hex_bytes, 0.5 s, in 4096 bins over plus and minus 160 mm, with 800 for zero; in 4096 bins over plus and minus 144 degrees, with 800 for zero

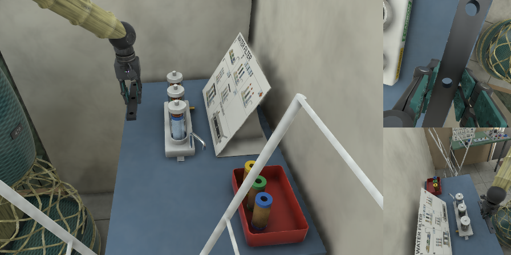R -229 596 925, 0 100 1, -100 0 -9, 32. Camera 721, -2 63 78, 100 3 0

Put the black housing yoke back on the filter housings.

8F355E39B800800800D24
